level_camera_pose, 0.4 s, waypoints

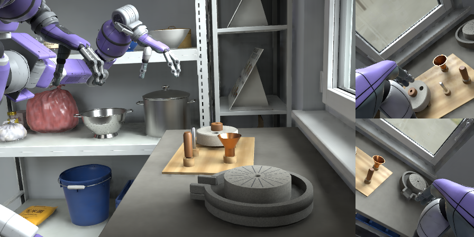R -246 78 919, 1 100 0, 98 -1 -19, 96, tips 15 -12 123, 21 106 124, 4 106 125, -13 107 122. L -69 103 1264, 1 100 0, -98 1 19, 96, tips 15 12 123, 21 -106 124, 4 -106 125, -12 -107 122. Base. Camera 373, -1 20 98, 100 5 0
R439520480501600500598499481096t500500500i500500500m500500500r500500500 L483526566501600500402501519096t500500500i500500500m500500500r500500500 B500500500

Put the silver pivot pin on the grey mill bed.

R440520480500600500598500481096 L484526566500600500402500519096 B595515594
